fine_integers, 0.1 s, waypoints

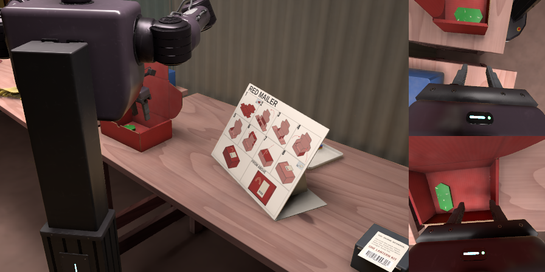R 453 -20 121, 15 -10 -98, -56 -83 0, 58. L 599 262 151, -19 -28 -94, -83 56 0, 44. Base. Camera -887 -420 724, 89 10 -45, 12 -99 1
45278,-1989,12069,29491,-8944,2711,5820,59920,26159,15060,13194,-24943,2342,4351,0,0,0

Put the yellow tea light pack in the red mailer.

41125,-8414,12317,29448,-8955,2649,5820,59950,26164,15080,13259,-24941,2348,4351,20,18,-3
